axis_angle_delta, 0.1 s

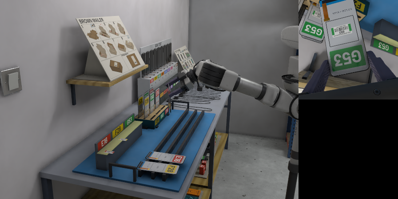R 692 -415 222, 82 -18 -54, -8 90 -42, 71. Camera 894 1137 632, -6 -96 -28, -100 6 -1

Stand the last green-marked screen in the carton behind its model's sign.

position: 1.5 -5.7 0.3; rotation: 0.63 -0.28 -0.73 18.5; gripper: 6.8
